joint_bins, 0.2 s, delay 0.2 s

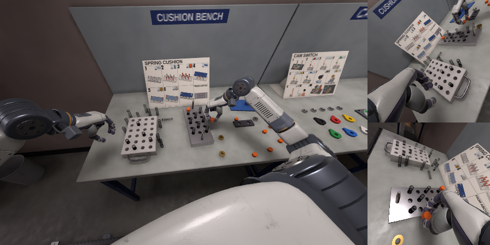R joints 10 57 1 110 77 -83 -15, 459 -355 103, -15 2 -99, 79 61 -11, 15, tips 15 30 124, 24 59 126, 6 60 125, -10 42 56, -22 42 51. L joints 65 51 -58 121 71 -73 18, 493 127 192, 0 0 -100, -70 72 0, 25, tips 15 -27 124, 24 -67 125, 6 -67 126, -10 -40 66, -21 -39 59. Torso joints 719. Base. Camera 121 -32 587, 59 -27 -76, -41 -91 0

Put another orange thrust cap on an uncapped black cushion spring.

153 111 108 112 117 121 134 1 128 128 128 128 128 128 128 128 128 128 128 128 128 128 128 128 128 128 128 128 128 128 68 128 128 128 128 128 128 128 128 128 128 128 128 128 128 128 128 128 128 128
